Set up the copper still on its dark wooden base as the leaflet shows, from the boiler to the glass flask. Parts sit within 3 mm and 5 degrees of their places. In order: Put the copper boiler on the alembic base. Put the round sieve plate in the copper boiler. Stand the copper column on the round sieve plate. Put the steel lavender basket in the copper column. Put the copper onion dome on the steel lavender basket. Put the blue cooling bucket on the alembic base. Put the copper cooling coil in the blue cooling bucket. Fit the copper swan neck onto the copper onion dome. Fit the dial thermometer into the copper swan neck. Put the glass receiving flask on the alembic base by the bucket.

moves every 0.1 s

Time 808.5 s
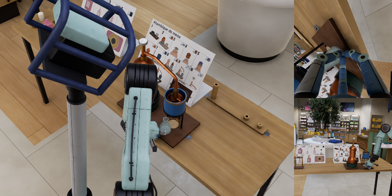C548 R513823482547577544412533535004t500490647i509505647m491505646e495690436

R509499509
R509500509
R509500508
R508500508
R508500508
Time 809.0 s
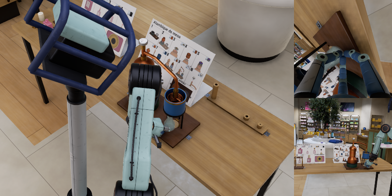C548 R518823487547577544412533535004t500490647i509505647m491505646e498691436

R507500506
R505500505
R504500505
R504500505
R505499504
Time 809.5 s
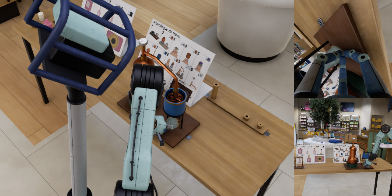C548 R521823490547577544412533535004t500490647i509505647m491505646e500692436

R505499504
R504500504
R503500504
R502500502
hold
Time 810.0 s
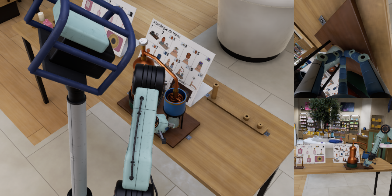C548 R523823492547577544412533535004t500490647i509505647m491505646e501692436

hold
R500500500
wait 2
R497498497
R494496494
R492494492
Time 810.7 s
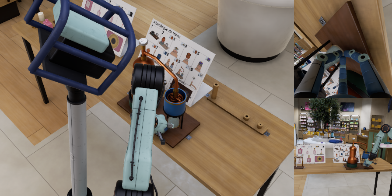C548 R522822491547577544412533535004t500490647i509505647m491505646e500691436

R492494492
R495497495
R498499499
hold
hold
R493490492498500503500t500494500i505503500m495503500
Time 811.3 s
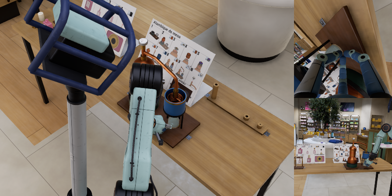C548 R520820489547577544412533535004t500490647i509505647m491505646e499689435

R485479485496500505500t500482500i515509500m485509500
R480473480494500506500t500472500i525514500m475515500
R479472479493500507500t500474500i525514500m475515500
R482477483494500506500t500482500
R486483488496500505500m491505500
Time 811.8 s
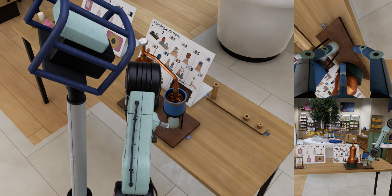C548 R510807479538585536409527532066t500458647i535520647m465520647e496675420

R492492494497500503500
R498497498
hold
hold
hold
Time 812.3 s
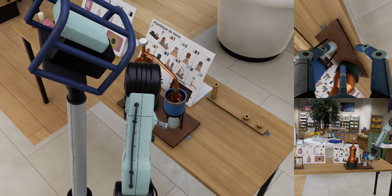C548 R508805478536587534409525532073t500455647i538522647m461522647e496673417

hold
hold
hold
hold
hold
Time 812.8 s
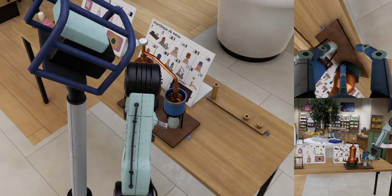C548 R508805478536587534409525532073t500455647i538522647m461522647e496673418

hold
hold
hold
hold
hold
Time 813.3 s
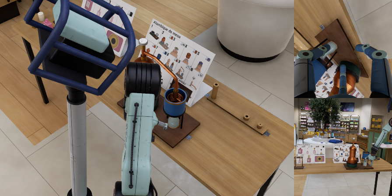C548 R508805478536587534409525532073t500455647i538522647m461522647e496673418

done
